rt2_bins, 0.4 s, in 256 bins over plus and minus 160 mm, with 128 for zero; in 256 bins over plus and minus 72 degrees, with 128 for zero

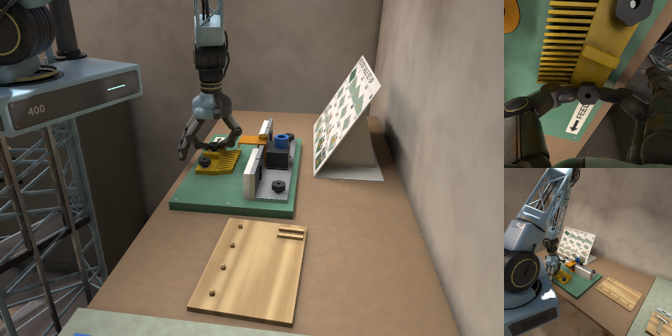R 268 398 47, -1 1 -100, -75 -66 0, 27, tips 0 -26 157, 30 96 176, 0 24 159, -30 97 176. Base. Camera 942 -490 518, -47 77 -44, 86 52 -1

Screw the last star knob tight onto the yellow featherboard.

0 128 128 128 128 128 127 205 128 115 133 128 128 128 128 150 139 128 128 128 128 128 128
